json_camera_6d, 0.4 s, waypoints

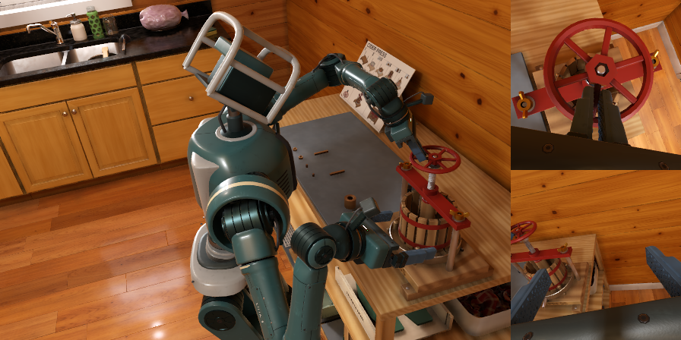R 283 120 866, 89 -3 45, 41 47 -78, 110. L 438 -40 1219, 59 73 34, -26 57 -78, 8. Base. Camera 1047, -10 -83 -55
{"right": {"position": [0.283, 0.120, 0.866], "rotation": [0.188, -0.881, -0.434, 0.409, 0.472, -0.781], "gripper": 0.110}, "left": {"position": [0.438, -0.040, 1.219], "rotation": [0.764, -0.373, -0.527, -0.260, 0.569, -0.780], "gripper": 0.008}, "base": [0.000, 0.000, 0.000]}

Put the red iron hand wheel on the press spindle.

{"right": {"position": [0.282, 0.119, 0.867], "rotation": [0.185, -0.880, -0.438, 0.410, 0.474, -0.779], "gripper": 0.110}, "left": {"position": [0.439, -0.032, 1.225], "rotation": [0.764, -0.374, -0.526, -0.260, 0.568, -0.781], "gripper": 0.000}, "base": [0.000, 0.000, 0.001]}
